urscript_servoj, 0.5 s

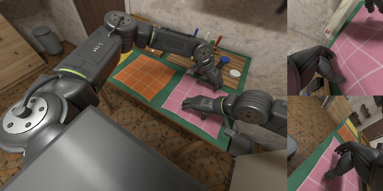R joints 91 42 -105 124 81 -40 -8, 390 -20 828, 11 0 -99, 0 100 0, 70, tips 13 -2 104, 18 81 105, 3 81 105, -10 81 102, -23 79 90. L joints 91 23 -105 82 108 -39 -44, 563 -20 829, 21 0 -98, 0 100 0, 70, tips 13 2 104, 18 -80 105, 3 -81 105, -10 -81 102, -24 -81 89. Torso joints 614. Base. Head 34 57. Camera 112 39 1271, 44 31 -84, 57 -82 0
servoj([1.5947, 0.7323, -1.8394, 2.1695, 1.4173, -0.6995, -0.1416]) # right
rq_move(33) # right
set_thumb([0.013, -0.002, 0.104]) # right
set_index([0.018, 0.081, 0.105]) # right
set_middle([0.003, 0.081, 0.105]) # right
set_ring([-0.010, 0.081, 0.102]) # right
set_little([-0.023, 0.079, 0.090]) # right
servoj([1.5960, 0.4026, -1.8277, 1.4389, 1.8921, -0.6892, -0.7668]) # left
rq_move(35) # left
set_thumb([0.013, 0.002, 0.104]) # left
set_index([0.018, -0.080, 0.105]) # left
set_middle([0.003, -0.081, 0.105]) # left
set_ring([-0.010, -0.081, 0.102]) # left
set_little([-0.024, -0.081, 0.089]) # left
set_torso([0.614])
set_base([0.000, 0.000, 0.0000])
set_head([0.6006, 0.9992])

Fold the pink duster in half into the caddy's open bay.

servoj([1.5846, 0.7284, -1.8439, 2.1638, 1.4048, -0.6937, -0.1402]) # right
rq_move(35) # right
set_little([-0.024, 0.082, 0.089]) # right
servoj([1.5848, 0.3982, -1.8274, 1.4289, 1.8896, -0.6852, -0.7741]) # left
rq_move(34) # left
set_index([0.018, -0.081, 0.105]) # left
set_little([-0.024, -0.082, 0.089]) # left
set_base([0.000, 0.000, -0.0001])
